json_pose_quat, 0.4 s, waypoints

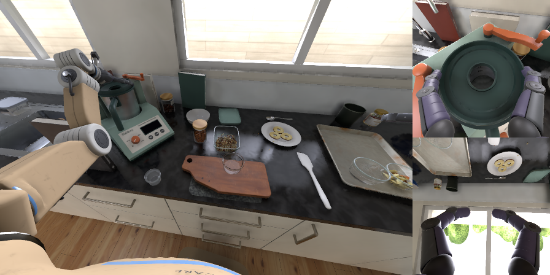R 507 -402 345, 82 0 -58, 0 100 0, 36, tips 0 -27 130, 0 26 130. L 622 615 292, 72 33 -62, 40 -92 -2, 126, tips 0 83 140, 0 -82 141. Base. Head 14 43. Camera 97 20 561, 71 18 -69, 25 -97 0
{"right": {"position": [0.507, -0.402, 0.345], "rotation": [0.461, -0.002, 0.888, 0.000], "gripper": 0.036, "thumb": [0.000, -0.027, 0.130], "index": [0.000, 0.026, 0.130]}, "left": {"position": [0.622, 0.615, 0.292], "rotation": [0.098, -0.880, -0.181, -0.427], "gripper": 0.126, "thumb": [0.000, 0.083, 0.140], "index": [0.000, -0.082, 0.141]}, "base": [0.000, 0.000, 0.000], "head": [0.250, 0.752]}

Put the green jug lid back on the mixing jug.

{"right": {"position": [0.508, -0.402, 0.344], "gripper": 0.037, "index": [0.000, 0.027, 0.130]}, "left": {"position": [0.625, 0.613, 0.290], "rotation": [0.165, -0.841, -0.318, -0.406], "thumb": [0.000, 0.062, 0.148], "index": [0.000, -0.047, 0.151]}, "base": [0.000, -0.001, 0.000], "head": [0.247, 0.751]}
